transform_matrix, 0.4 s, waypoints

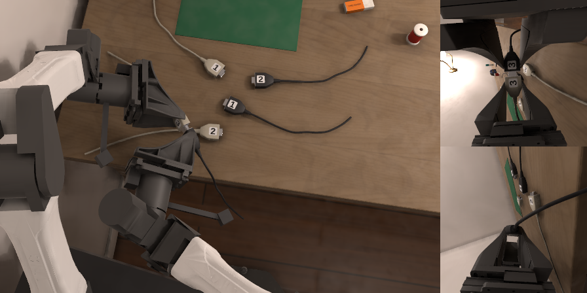R 403 227 75, 97 14 -20, -23 33 -92, 30. L 435 261 78, 27 -89 -37, -26 31 -92, 30. Camera 214 112 856, 24 7 -97, 29 -96 0
right matrix: 0.067 -0.232 0.970 0.403 -0.934 0.327 0.142 0.227 -0.350 -0.916 -0.195 0.075; gripper: 0.030
left matrix: -0.928 -0.260 0.266 0.435 -0.341 0.307 -0.889 0.261 0.150 -0.915 -0.374 0.078; gripper: 0.030

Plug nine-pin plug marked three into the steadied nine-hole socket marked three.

right matrix: 0.075 -0.238 0.968 0.402 -0.927 0.341 0.156 0.231 -0.367 -0.910 -0.195 0.075; gripper: 0.020
left matrix: -0.936 -0.253 0.245 0.432 -0.321 0.326 -0.889 0.262 0.145 -0.911 -0.386 0.078; gripper: 0.020
